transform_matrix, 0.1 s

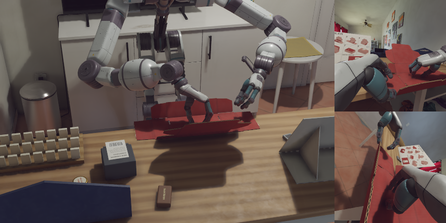R 761 15 804, 41 -9 -91, 40 91 9, 32, tips 19 34 152, 29 86 154, 6 86 154. L 691 228 834, 26 -67 -69, -93 2 -37, 37, tips 21 -29 153, 30 -86 154, 6 -87 154. Base. Camera 2344 -413 1902, -83 15 -54, 18 98 0
right matrix: -0.824 0.395 0.407 0.761 0.395 0.914 -0.089 0.015 -0.407 0.088 -0.909 0.804; gripper: 0.032; thumb: 0.019 0.034 0.152; index: 0.029 0.086 0.154; middle: 0.006 0.086 0.154
left matrix: -0.263 -0.928 0.263 0.691 -0.738 0.018 -0.675 0.228 0.622 -0.371 -0.690 0.834; gripper: 0.037; thumb: 0.021 -0.029 0.153; index: 0.030 -0.086 0.154; middle: 0.006 -0.087 0.154
base: 0.000 0.000 0.000

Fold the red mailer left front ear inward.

right matrix: -0.826 0.398 0.400 0.764 0.394 0.914 -0.095 0.012 -0.403 0.079 -0.912 0.790; gripper: 0.036; thumb: 0.022 0.031 0.153; index: 0.030 0.086 0.154
left matrix: -0.279 -0.922 0.268 0.675 -0.739 0.028 -0.673 0.213 0.614 -0.385 -0.689 0.821; thumb: 0.021 -0.030 0.153
